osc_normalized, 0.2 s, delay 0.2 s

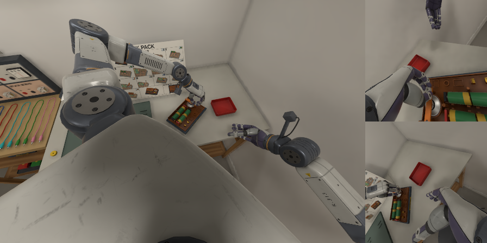R 415 69 146, -43 80 -41, 79 12 -61, 96, tips 15 -12 123, 21 106 124, 4 106 125, -13 107 122, -28 104 102. L 454 324 66, 0 0 -100, -62 79 0, 7, tips 17 -35 123, 24 -57 124, 6 -57 124, -10 -43 56, -22 -42 51. Base. Head 47 60. Camera 94 49 632, 33 36 -87, 74 -68 0

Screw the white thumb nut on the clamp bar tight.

[0.000, 0.000, 0.000, 0.000, 0.000, 0.000, -1.00, 0.000, 0.000, 0.000, 0.000, 0.000, 0.000, 0.000, 0.000, 0.000, 0.000, 0.000, 0.000, 0.000, 0.000, 0.000, -0.001, 0.003, 0.000, 0.002, 0.000, -0.015, 1.00, 0.000, 0.000, 0.000, 0.000, 0.000, 0.000, 0.000, 0.000, 0.000, 0.000, 0.000, 0.000, 0.000, 0.000, 0.000, 0.000, 0.000, 0.000, 0.000, 0.000]
